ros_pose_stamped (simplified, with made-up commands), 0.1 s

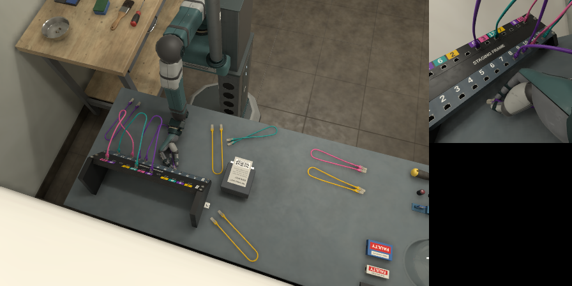R 10 622 849, -60 72 -35, 77 64 -1, 1, tips 16 34 125, 16 56 126, 6 44 73. Base. Camera -348 933 2090, 16 -34 -93, -95 -30 -5
pose: {position: {x: 0.0100, y: 0.6220, z: 0.8492}, orientation: {x: -0.352, y: -0.743, z: -0.236, w: 0.519}}
gripper: {position: 0.0014}
thumb: {thumb_x: 0.0162, thumb_y: 0.0336, thumb_z: 0.1246}
index: {index_x: 0.0163, index_y: 0.0563, index_z: 0.1260}
middle: {middle_x: 0.0060, middle_y: 0.0437, middle_z: 0.0726}
base: {forward: 0.0000, left: 0.0000, turn_left: 0.000}

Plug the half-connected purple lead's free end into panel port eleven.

pose: {position: {x: 0.0099, y: 0.6221, z: 0.8487}, orientation: {x: -0.351, y: -0.743, z: -0.235, w: 0.520}}
gripper: {position: 0.0000}
thumb: {thumb_x: 0.0171, thumb_y: 0.0522, thumb_z: 0.1188}
index: {index_x: 0.0191, index_y: 0.0387, index_z: 0.1195}
middle: {middle_x: 0.0060, middle_y: 0.0437, middle_z: 0.0696}
base: {forward: -0.0001, left: 0.0000, turn_left: 0.000}
